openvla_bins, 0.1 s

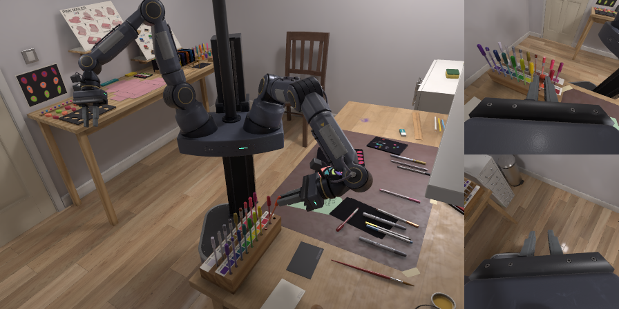R -519 -114 1209, 6 99 -11, -99 7 8, 24. L 150 136 980, -83 33 46, 25 -52 82, 10. Base. Camera 820, -10 -85 -51

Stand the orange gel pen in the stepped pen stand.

128 128 128 128 128 128 56 127 128 129 127 129 127 0 128 128 128
